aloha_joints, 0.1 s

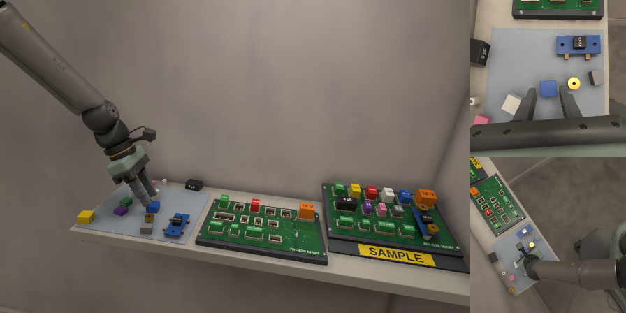R joints -41 33 -25 113 -22 27 82, 552 104 40, 32 -29 -90, -67 -74 0, 37. Torso joints 509. Base. Camera 323 -486 401, 61 70 -37, 77 -63 6
[-0.720, 0.572, -0.437, 1.966, -0.385, 0.468, 1.434, 0.33, 0.509, 0.000, 0.000, 0.000]

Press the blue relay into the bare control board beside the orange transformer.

[-0.722, 0.605, -0.440, 1.971, -0.384, 0.434, 1.449, 0.33, 0.509, 0.000, 0.000, 0.000]
